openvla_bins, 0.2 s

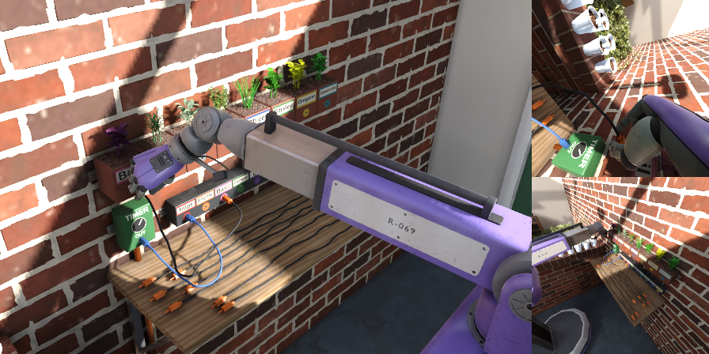R -259 35 1116, -40 43 81, -76 34 -55, 5, tips 15 30 122, 15 65 123, 6 35 85, -9 31 75, -18 32 68. Base. Camera 878, 0 -85 -53

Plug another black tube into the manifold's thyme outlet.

130 124 124 128 128 128 20 128 130 128 128 128 128 128 129 129 128 128 131 128 128 129 128 128 128
